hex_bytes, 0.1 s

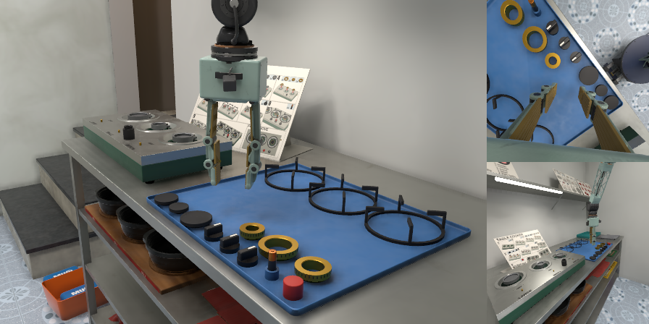R -22 320 919, -2 100 2, -97 -2 23, 60. Base. Camera 427, 0 30 95, 100 0 0

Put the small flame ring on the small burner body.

8D975984A7F17F57DAA80800800800
